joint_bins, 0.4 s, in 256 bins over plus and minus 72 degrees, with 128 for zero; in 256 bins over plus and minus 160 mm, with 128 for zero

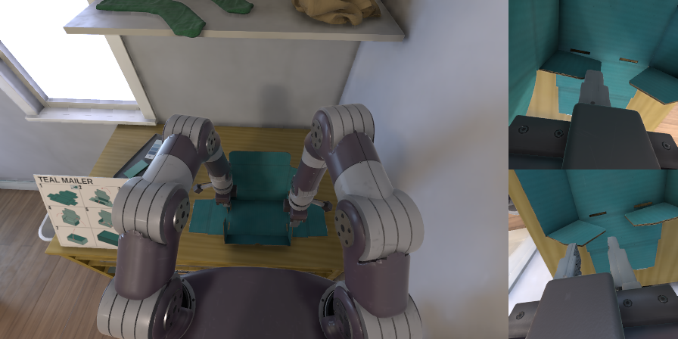R joints -12 41 26 108 1 5 -79, 377 -124 116, 1 0 -100, 100 -1 1, 37. L joints -9 49 31 84 0 16 -80, 446 129 80, 1 0 -100, -100 -1 -1, 0. Torso joints 841. Base. Head 2 54. Camera 13 2 898, 59 2 -81, 4 -100 0

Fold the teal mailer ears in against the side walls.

128 127 128 129 128 127 128 101 128 128 128 128 128 128 128 0 128 128 128 128 128 128
